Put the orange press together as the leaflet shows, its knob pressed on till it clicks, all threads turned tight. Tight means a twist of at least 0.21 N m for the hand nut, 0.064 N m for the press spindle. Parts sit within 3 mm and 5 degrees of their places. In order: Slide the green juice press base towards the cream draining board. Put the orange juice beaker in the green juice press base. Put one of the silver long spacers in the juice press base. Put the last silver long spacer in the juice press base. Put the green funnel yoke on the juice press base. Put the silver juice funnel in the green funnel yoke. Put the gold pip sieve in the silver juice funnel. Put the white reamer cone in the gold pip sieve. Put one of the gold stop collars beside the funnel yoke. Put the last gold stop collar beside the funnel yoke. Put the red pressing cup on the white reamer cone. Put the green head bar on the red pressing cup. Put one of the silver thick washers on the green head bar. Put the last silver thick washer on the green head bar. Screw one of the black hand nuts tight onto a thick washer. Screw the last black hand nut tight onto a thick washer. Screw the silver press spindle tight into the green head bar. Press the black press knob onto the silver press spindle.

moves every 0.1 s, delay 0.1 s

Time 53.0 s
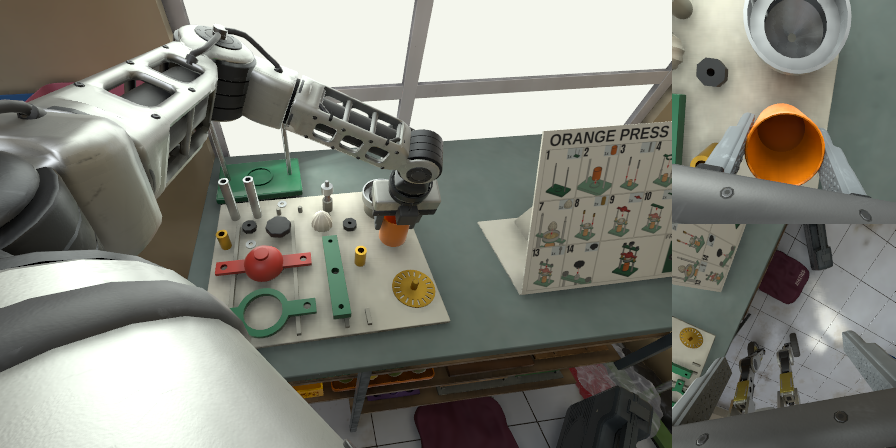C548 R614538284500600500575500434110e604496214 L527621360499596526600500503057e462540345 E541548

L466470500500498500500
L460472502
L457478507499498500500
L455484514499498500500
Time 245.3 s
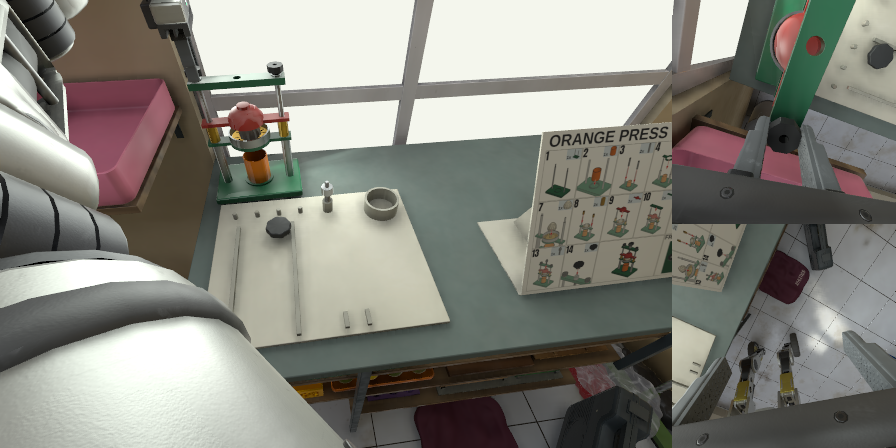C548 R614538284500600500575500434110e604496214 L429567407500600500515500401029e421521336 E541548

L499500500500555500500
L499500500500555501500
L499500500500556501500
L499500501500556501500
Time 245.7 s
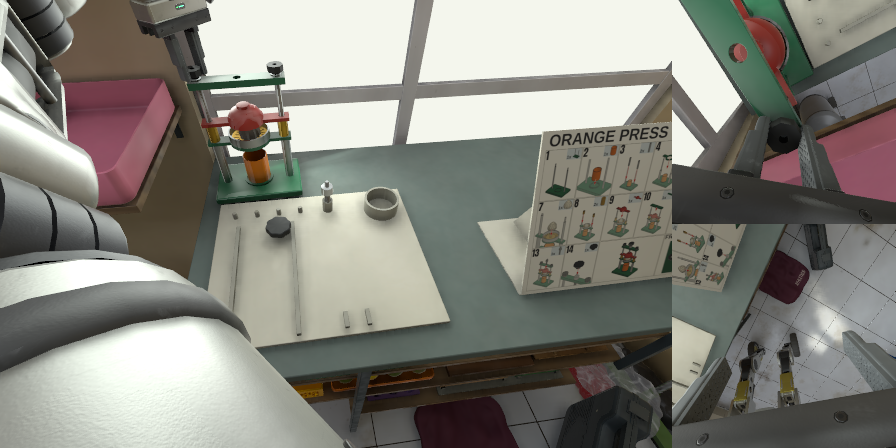C548 R614538284500600500575500434110e604496214 L429567407500600500437500422029e421521336 E541548

L499500501500556501500
L500500501500556501500e501497499
L500500501500555500500
L500500501501555500500
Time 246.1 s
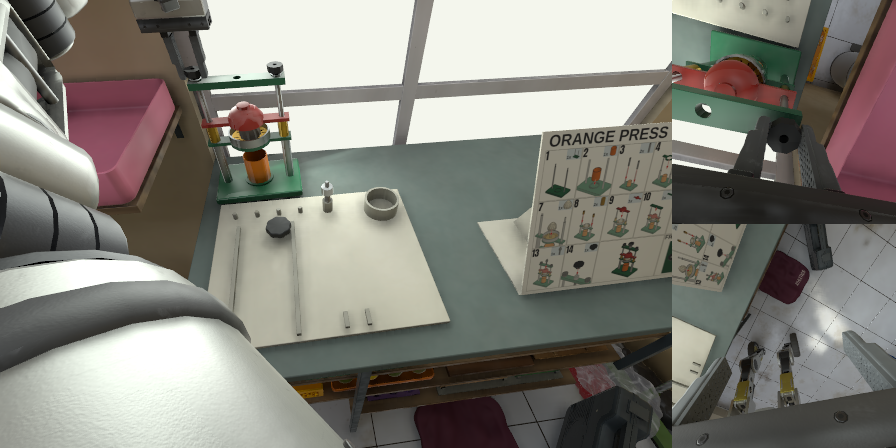C548 R614538284500600500575500434110e604496214 L429567407500600500400500495029e422521336 E541548

L500500501501556500500
L500500501501556500500
L500501501501556500500
L501501501501556500500e499498499
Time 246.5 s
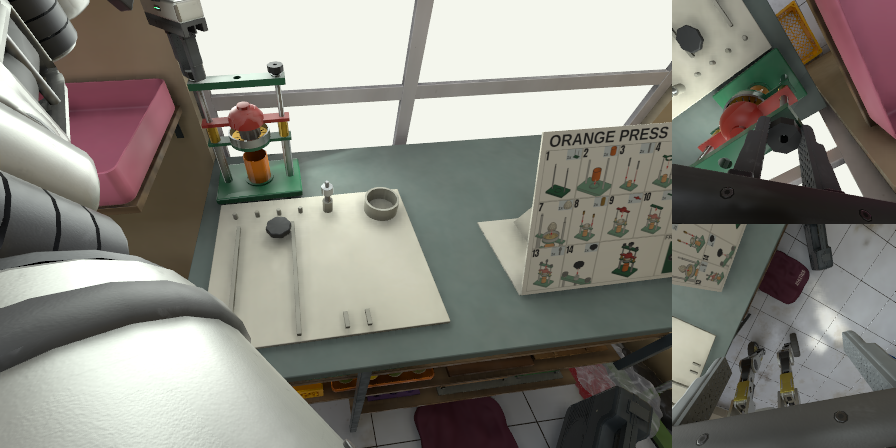C548 R614538284500600500575500434110e604496214 L429567407500600500429500571029e422522336 E541548

L501500501501556500500
L501500501501556500500
L501500500501556500500
L501500500501556500500
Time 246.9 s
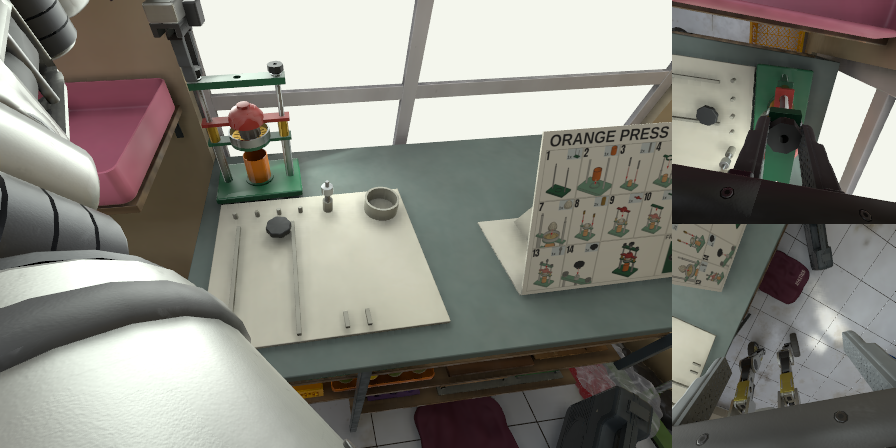C548 R614538284500600500575500434110e604496214 L429567407500600500505500600029e422521336 E541548

L501500500500556500500
L501500500500556499500e500498499
L501500500500556499500
L501500500500552499500
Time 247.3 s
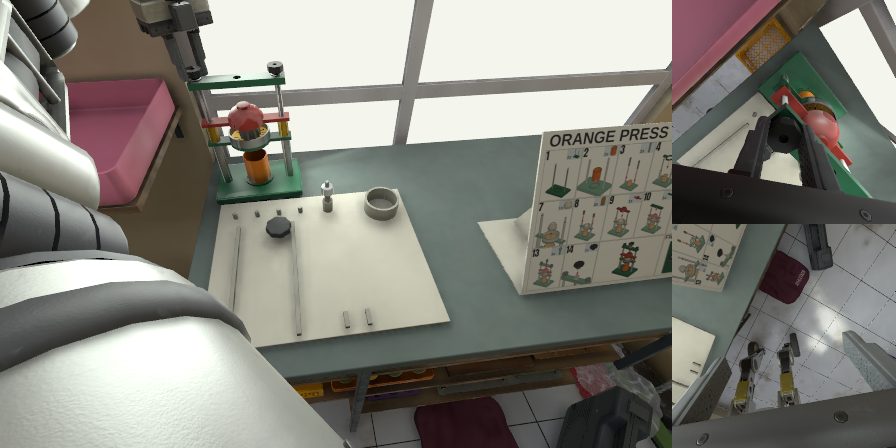C548 R614538284500600500575500434110e604496214 L429567407500600500578500563029e422521336 E541548

L501500499500532499500
L500500499500512499500
hold
hold
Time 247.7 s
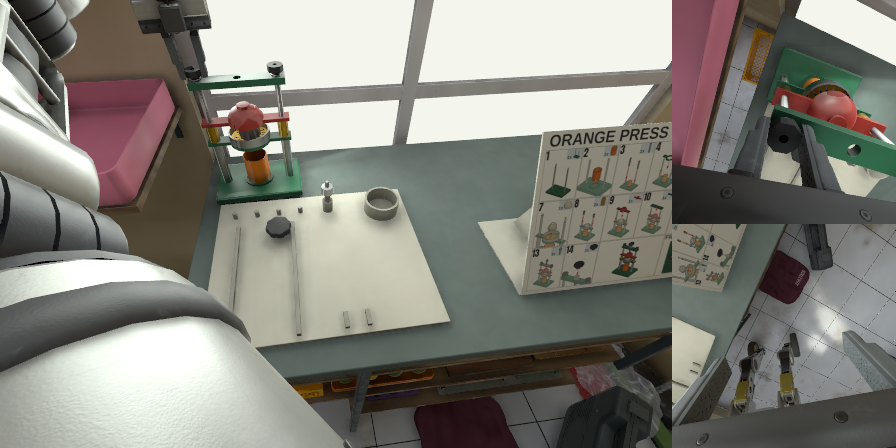C548 R614538284500600500575500434110e604496214 L429567407500600500596500527029e422522336 E541548

L500500499500499499510
L500500499500495499500
L500500500500476499500
L500500500500455500500
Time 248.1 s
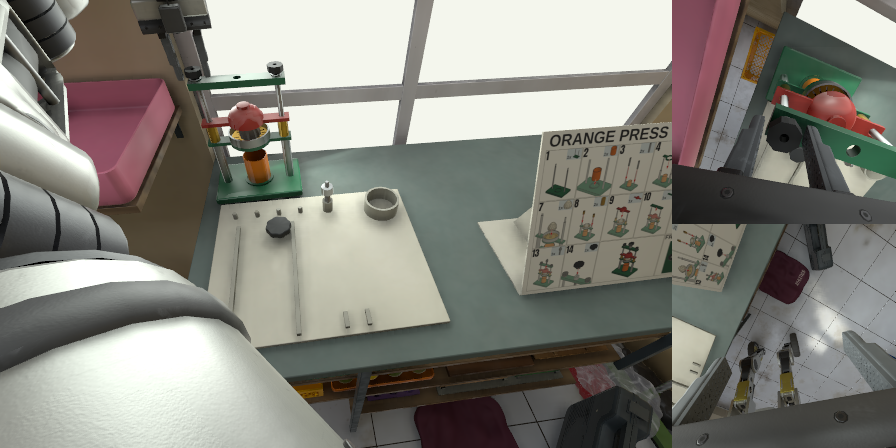C548 R614538284500600500575500434110e604496214 L429567407500600500594500534039e422522336 E541548

L500501500500446500500e499499499
L500501500500445500500
L500500500500444500500
L500500500500444500500
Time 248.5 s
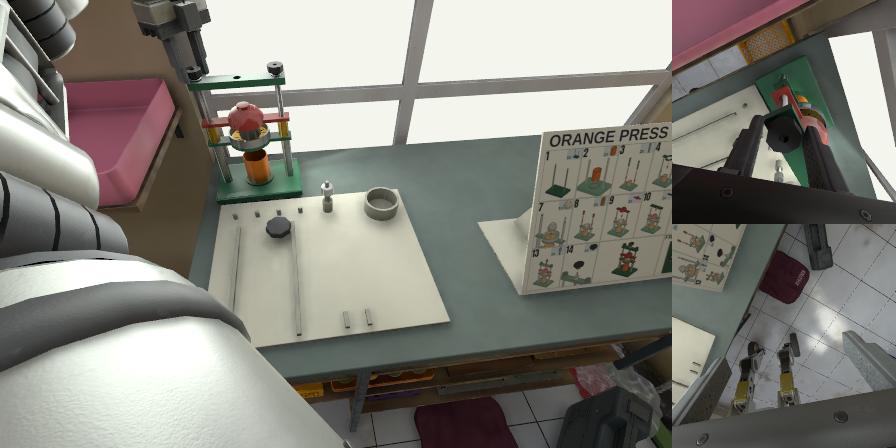C548 R614538284500600500575500434110e604496214 L429567407500600500541500591039e422522336 E541548

L500500500500444500500e500497499
L500500500500444500500
L500499500500445500500
L500500500500445500500
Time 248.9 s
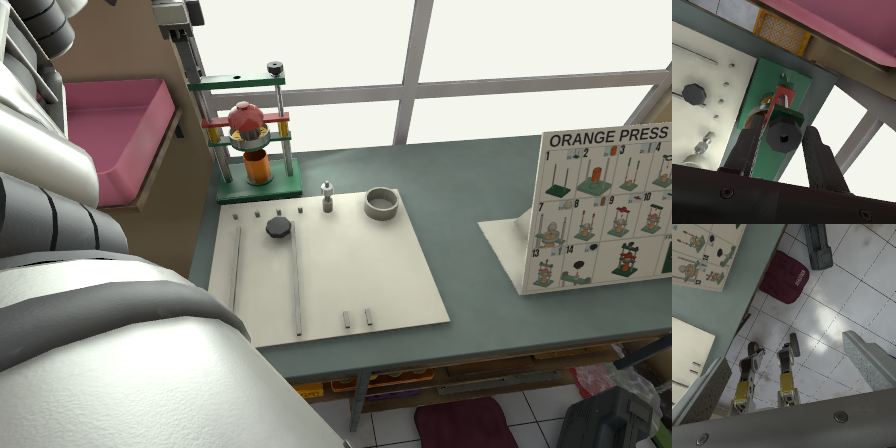C548 R614538284500600500575500434110e604496214 L429567407500600500459500591039e422521336 E541548

L500500500500444500500
L500500500500444500500
L500500500500444499500e500498500
L500500500500445499500
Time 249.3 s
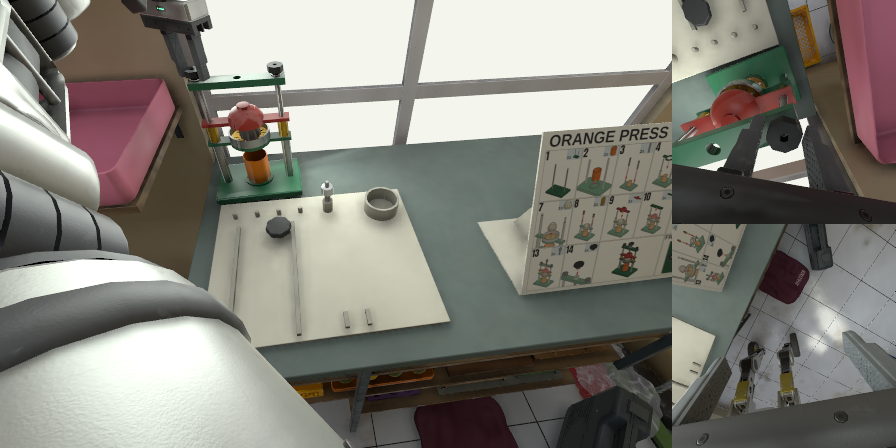C548 R614538284500600500575500434110e604496214 L429567407500600500405500531039e422522336 E541548

L500500500500445500500
L500500500500444500500
L500500500500444500500
L500500500500445500500e500497499
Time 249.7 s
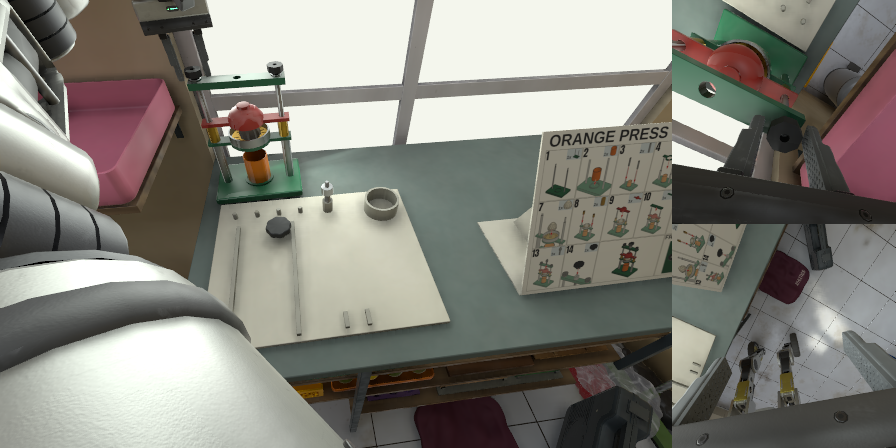C548 R614538284500600500575500434110e604496214 L429567407500600500413500450039e422522336 E541548

L500500500500445500500
L500500500500444500500
L500500500500444500500
L500500500500444500500
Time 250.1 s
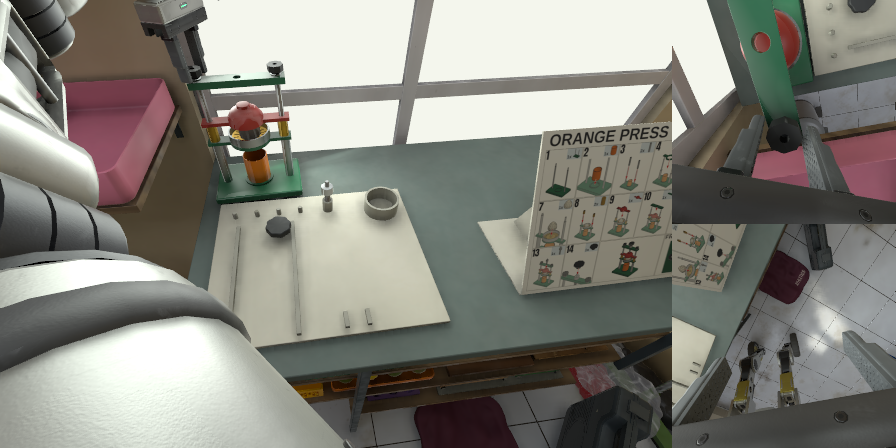C548 R614538284500600500575500434110e604496214 L429567407500600500479500402039e422521336 E541548

L500500500500445500500
L500500500500445500500e500497499
L500500500500444500500
L500500500500447500500
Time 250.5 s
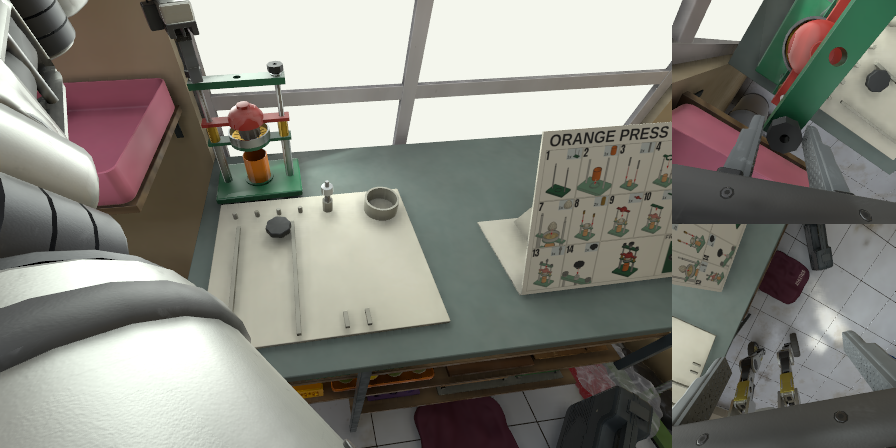C548 R614538284500600500575500434110e604496214 L429567407500600500559500419039e422521336 E541548

L500501500500465500500
L500500500500484500480
hold
L500500500500503500500
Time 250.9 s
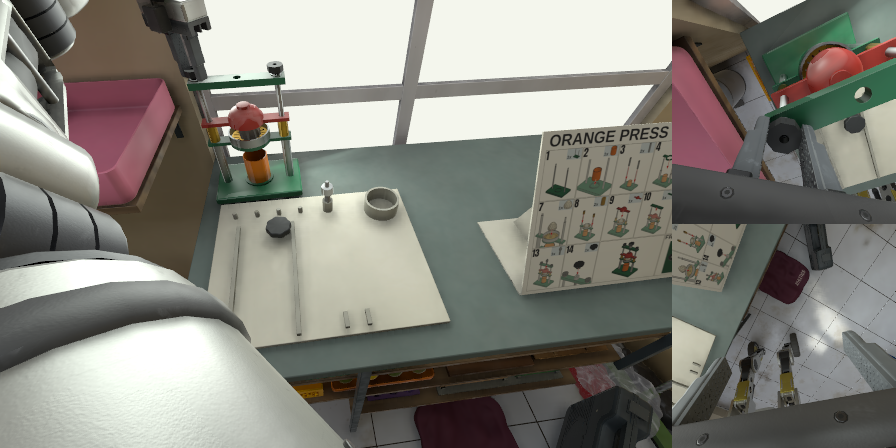C548 R614538284500600500575500434110e604496214 L429567407500600500588500452029e422521336 E541548

L500500500500522500500
L500500500500541500500
L500500500500550500500
L500500500500552500500e500498500
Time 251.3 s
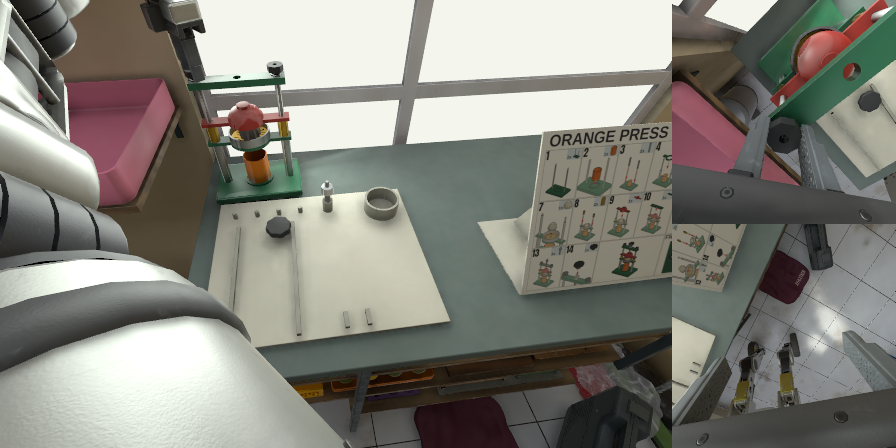C548 R614538284500600500575500434110e604496214 L429567407500600500561500421029e422521336 E541548

L500500500500553500500
L500500500500553500500
L500500500500552500500
L500500500500552500500
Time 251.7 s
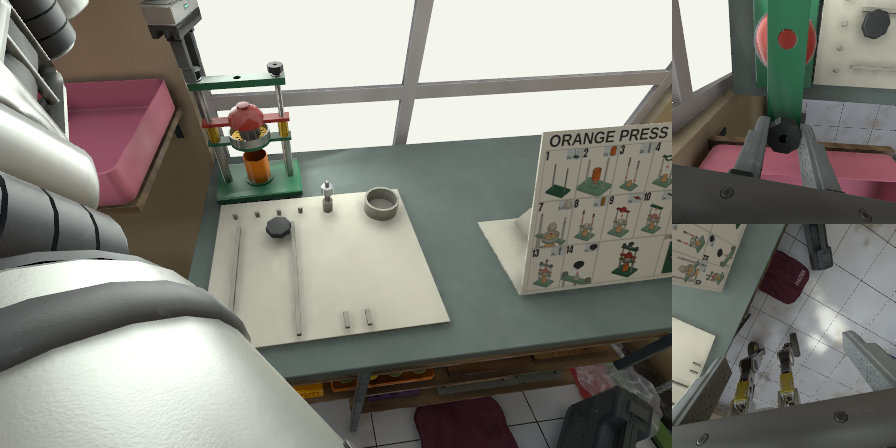C548 R614538284500600500575500434110e604496214 L429567407500600500487500401029e422521336 E541548

L500500500500552500500e500498500
L500500500500552500500
L500500500500552500500
L500500500500552500500
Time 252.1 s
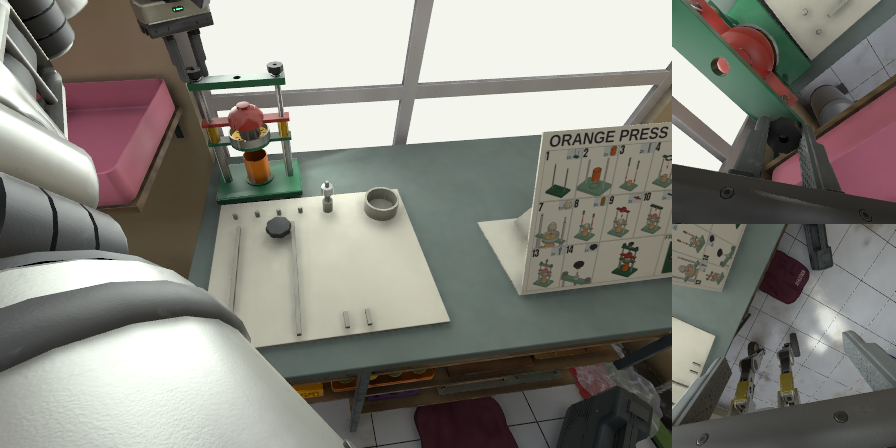C548 R614538284500600500575500434110e604496214 L429567407500600500421500439029e422521336 E541548

L500500500500552500500
L500500500500553500500
L500500500500553500500e500498500
L500500500500552500500
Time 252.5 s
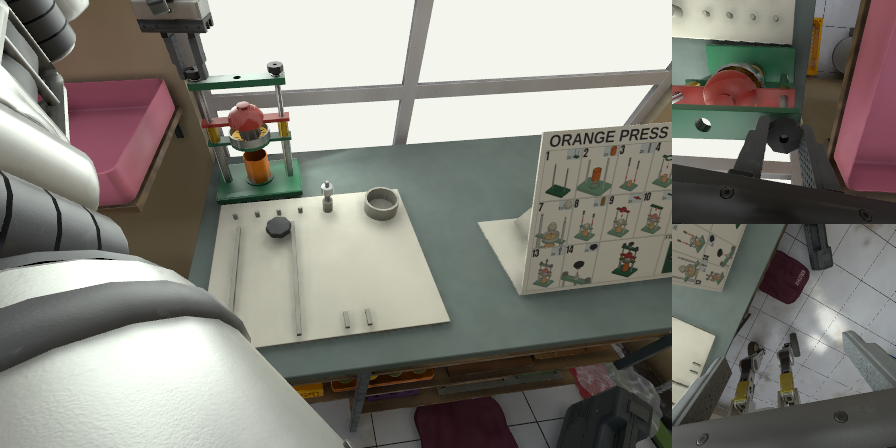C548 R614538284500600500575500434110e604496214 L429567407500600500401500514029e421522336 E541548

L500500500500552500500
L500500500500552500500
L500500500500552500500
L500500500500552500500e501497501
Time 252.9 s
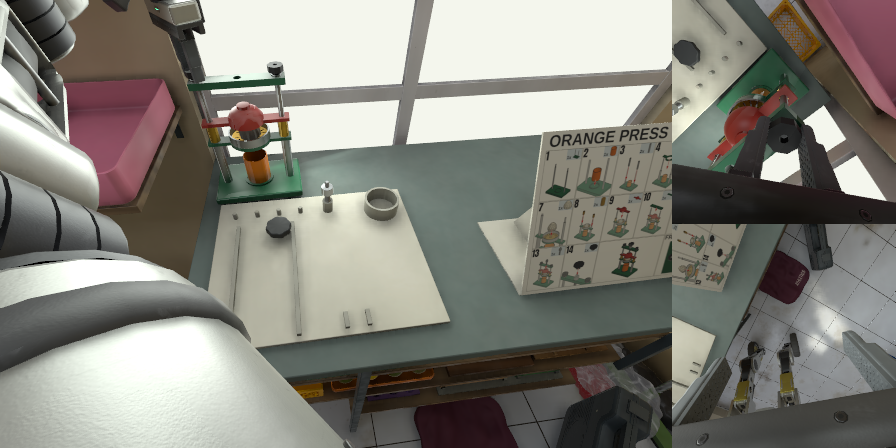C548 R614538284500600500575500434110e604496214 L429567407500600500439500579029e421522336 E541548

L500500500500552500500
L500500500500552500500
L500500500500553500500
L500500500500553500500
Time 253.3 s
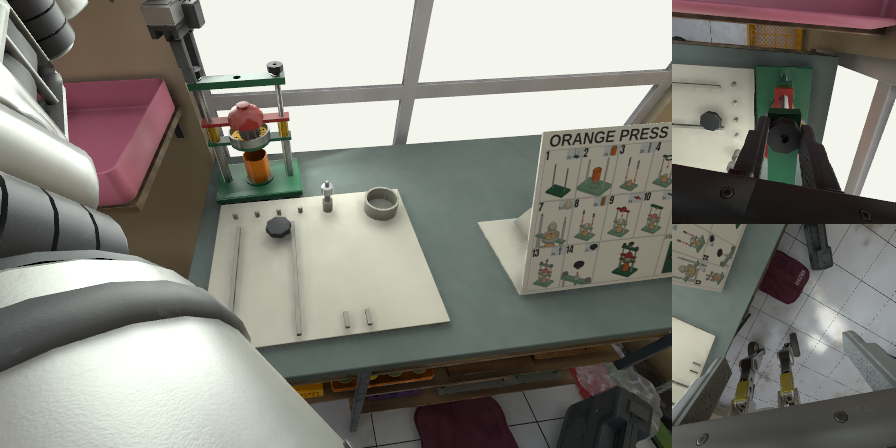C548 R614538284500600500575500434110e604496214 L429567407500600500513500599029e422521336 E541548

L500500500500552500500
L500500500500549500500
L500500500500531500500e500497499
L500500500500512500500
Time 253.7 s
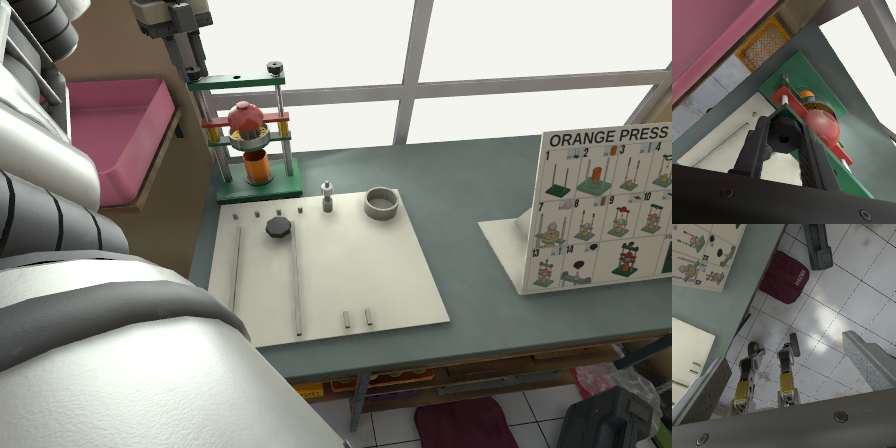C548 R614538284500600500575500434110e604496214 L429567407500600500575500566029e422522336 E541548

hold
hold
L500500500500502500510
hold
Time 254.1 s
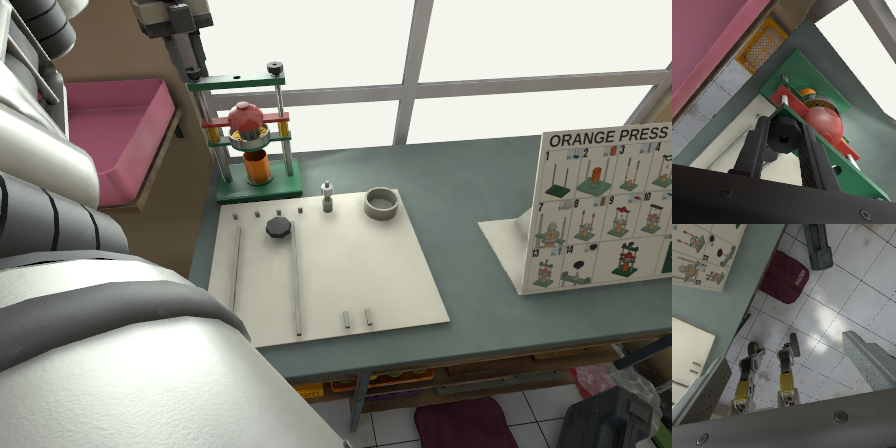C548 R614538284500600500575500434110e604496214 L429567407500600500577500563034e422521336 E541548

hold
hold
L501500499
L506500492
